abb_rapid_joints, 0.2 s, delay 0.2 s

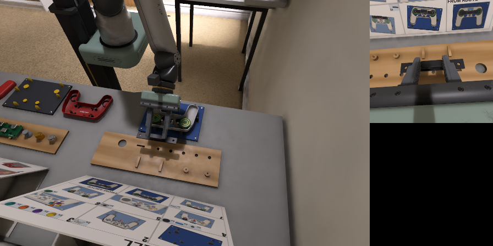R joints 46 32 4 126 -117 44 -25, 341 -451 86, 1 -82 -57, -100 -2 0, 39. Torso joints 443. Base. Camera 489 -742 615, -11 54 -83, 98 20 0
MoveAbsJ [45.7,32.2,4.3,126.3,-117.2,44.3,-24.8], vmax, fine, tool0;
g_MoveTo 38.8;
Set_torso [443.4];
Set_base [0.0,0.0,0.0];

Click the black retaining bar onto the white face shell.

MoveAbsJ [38.2,30.5,7.6,132.5,-109.6,50.9,-21.4], vmax, fine, tool0;
g_MoveTo 30.0;
